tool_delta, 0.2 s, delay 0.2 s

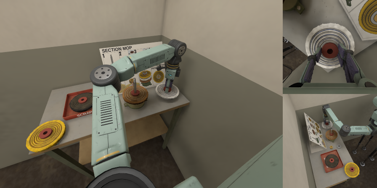R 168 428 519, 0 100 0, 35 0 94, 48. Camera 1315, 0 68 73, 100 0 0

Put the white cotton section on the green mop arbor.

R499500480500500500490
